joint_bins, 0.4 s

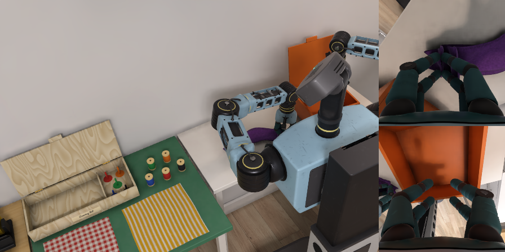R joints 129 75 -122 115 -79 92 -38, 412 -335 955, -1 1 -100, -26 -96 0, 28, tips 19 -22 131, 19 22 131, -19 22 131, -19 -22 131. L joints 89 -4 -102 82 90 -79 -45, 398 -103 825, 1 1 -100, 65 76 2, 0, tips 18 5 132, 19 -10 132, -19 -8 132, -19 7 132. Torso joints 629. Base. Camera -580 602 2042, 69 -21 -69, -40 -91 -12

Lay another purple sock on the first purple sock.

126 128 126 128 126 125 128 65 128 128 128 128 128 128 128 128 128 128 128 128 115 172 150 131 154 136 88 0 128 118 117 128 141 110 128 141 111 128 115 110 133 128 128 128
